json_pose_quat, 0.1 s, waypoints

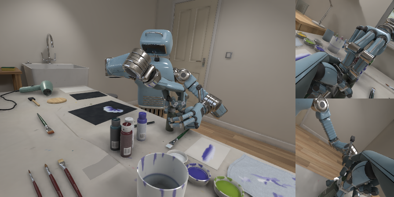R 626 45 97, -4 7 -100, -50 86 8, 44, tips 16 59 127, 26 119 127, 7 120 127, -9 63 72, -20 60 62. L 621 49 51, -20 -92 -34, -98 21 0, 27, tips 17 -69 126, 25 -113 127, 7 -113 127, -10 -64 57, -22 -63 51. Camera 1194 -71 293, -96 3 -27, 1 100 7
{"right": {"position": [0.626, 0.045, 0.097], "rotation": [0.011, 0.258, -0.965, -0.041], "gripper": 0.044, "thumb": [0.016, 0.059, 0.127], "index": [0.026, 0.119, 0.127], "middle": [0.007, 0.120, 0.127], "ring": [-0.009, 0.063, 0.072], "little": [-0.020, 0.060, 0.062]}, "left": {"position": [0.621, 0.049, 0.051], "rotation": [0.447, 0.513, -0.638, 0.361], "gripper": 0.027, "thumb": [0.017, -0.069, 0.126], "index": [0.025, -0.113, 0.127], "middle": [0.007, -0.113, 0.127], "ring": [-0.010, -0.064, 0.057], "little": [-0.022, -0.063, 0.051]}}

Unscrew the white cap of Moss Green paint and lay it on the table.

{"right": {"position": [0.627, 0.046, 0.097], "rotation": [0.005, 0.084, -0.996, -0.039], "gripper": 0.045, "thumb": [0.017, 0.058, 0.127], "ring": [-0.010, 0.063, 0.070]}, "left": {"position": [0.621, 0.049, 0.050], "rotation": [0.447, 0.515, -0.635, 0.362], "gripper": 0.013, "thumb": [0.018, -0.086, 0.123], "index": [0.023, -0.098, 0.124], "middle": [0.006, -0.100, 0.124], "ring": [-0.010, -0.064, 0.058], "little": [-0.021, -0.063, 0.051]}}
